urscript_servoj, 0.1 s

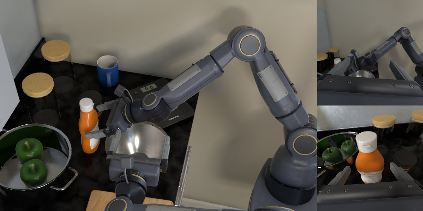R joints 0 41 17 92 62 -30 100, 697 -130 124, 87 1 -50, 1 -100 0, 110. L joints 5 23 3 89 69 80 69, 497 64 323, 7 -100 -4, -100 -7 0, 110. Torso joints 517. Camera 337 721 1142, 13 -68 -72, -98 -21 3
servoj([-0.0004, 0.7117, 0.3001, 1.5989, 1.0779, -0.5179, 1.7433]) # right
rq_move(0) # right
servoj([0.0859, 0.3938, 0.0573, 1.5550, 1.2017, 1.3878, 1.2109]) # left
rq_move(0) # left
set_torso([0.517])

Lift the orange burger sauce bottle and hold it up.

servoj([0.0025, 0.7735, 0.2906, 1.5265, 1.0696, -0.5006, 1.7290]) # right
rq_move(26) # right
